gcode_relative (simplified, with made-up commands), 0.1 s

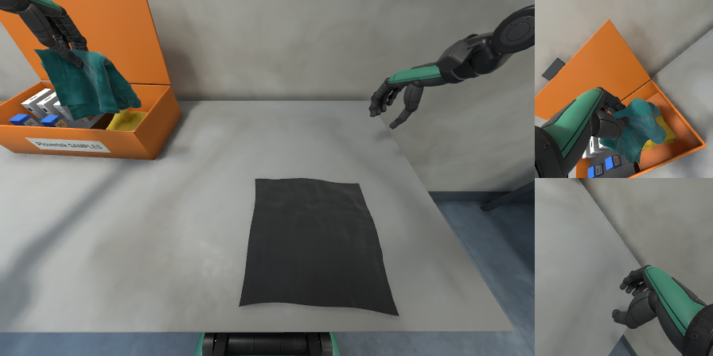R 584 -293 102, -2 -1 -100, 90 43 -2, 42, tips 15 18 124, 21 75 125, 4 75 125, -13 75 121, -28 78 109. L 623 403 210, 0 0 -100, -100 7 0, 0, tips 15 -48 120, 20 -60 125, 3 -56 125, -13 -53 122, -28 -55 110. Base. Head 0 38. Camera 198 0 368, 60 0 -80, 0 -100 0

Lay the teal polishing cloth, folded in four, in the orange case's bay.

T1 G91 G1 X0.0 Y0.0 Z0.0 A0.0 B0.0 C0.0 S42.1
T2 G91 G1 X0.5 Y0.5 Z-6.9
